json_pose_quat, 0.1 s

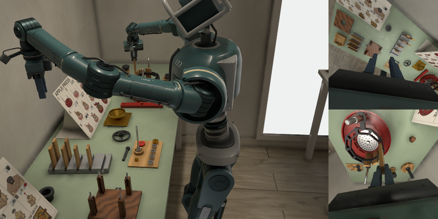R 455 -703 250, 10 -30 -95, 95 31 0, 9. L 559 221 495, 1 0 -100, 34 -94 0, 34. Base. Camera 36 1120 973, 12 -86 -51, -99 -11 -4
{"right": {"position": [0.455, -0.703, 0.250], "rotation": [0.128, 0.580, 0.799, -0.094], "gripper": 0.009}, "left": {"position": [0.559, 0.221, 0.495], "rotation": [0.001, -0.985, -0.171, -0.004], "gripper": 0.034}, "base": [0.000, 0.000, 0.000]}

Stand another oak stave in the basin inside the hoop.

{"right": {"position": [0.455, -0.702, 0.248], "gripper": 0.000}}
